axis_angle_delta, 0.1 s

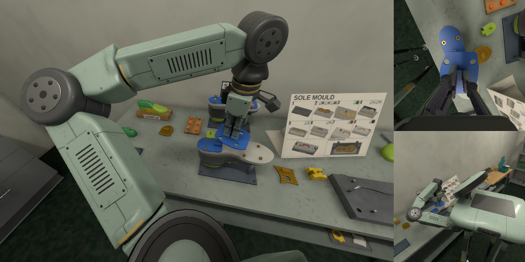R 501 -188 1056, 5 -3 -100, 75 -66 6, 11. Base. Head -12 45. Camera 236 -17 1349, 69 -15 -71, -21 -98 0

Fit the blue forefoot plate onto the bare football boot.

position: -1.8 -4.9 -1.7; rotation: 0.13 0.31 0.94 9.6; gripper: 0.0
base: 0.0 0.0 0.0
head: -0.1 0.0
